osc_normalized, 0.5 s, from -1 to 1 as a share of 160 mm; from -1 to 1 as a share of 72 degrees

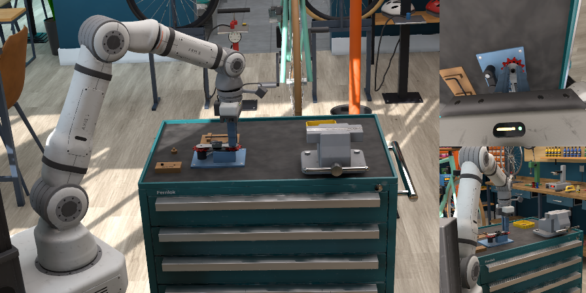R 573 -56 70, 0 0 -100, -76 -64 0, 13. Base. Camera -640 -1465 856, 58 71 -40, 75 -66 -6

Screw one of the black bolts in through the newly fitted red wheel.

[-0.001, -0.001, -0.003, -0.004, -0.004, -0.028, 1.00, 0.000, 0.000, 0.000]
